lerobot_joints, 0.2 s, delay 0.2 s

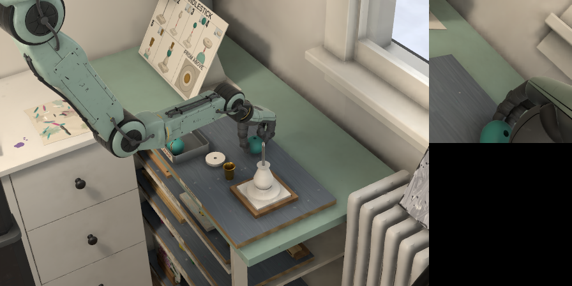R joints -11 17 68 4 -48 -7, 675 150 60, 0 0 -100, 96 28 0, 45, tips 20 23 148, 31 88 150, 8 88 150, -13 48 75. Torso joints 839. Camera -182 -1265 1356, 36 70 -62, 87 -49 -5
{"j1.pos": -11.2, "j2.pos": 17.0, "j3.pos": 68.0, "j4.pos": 4.3, "j5.pos": -48.1, "j6.pos": -6.9, "grip.pos": 39, "thumb_x.pos": 19.8, "thumb_y.pos": 23.5, "thumb_z.pos": 148.3, "index_x.pos": 31.2, "index_y.pos": 87.7, "index_z.pos": 149.8, "middle_x.pos": 8.4, "middle_y.pos": 88.3, "middle_z.pos": 149.8, "ring_x.pos": -13.3, "ring_y.pos": 48.4, "ring_z.pos": 74.9, "t1.pos": 839.1}

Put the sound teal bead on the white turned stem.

{"j1.pos": -9.6, "j2.pos": 14.7, "j3.pos": 84.6, "j4.pos": 4.2, "j5.pos": -62.7, "j6.pos": -6.7, "grip.pos": 27, "thumb_x.pos": 20.5, "thumb_y.pos": 34.8, "thumb_z.pos": 146.7, "index_x.pos": 30.5, "index_y.pos": 81.0, "index_z.pos": 148.8, "middle_x.pos": 8.3, "middle_y.pos": 81.6, "middle_z.pos": 148.4, "ring_x.pos": -13.3, "ring_y.pos": 49.4, "ring_z.pos": 70.8, "t1.pos": 839.1}
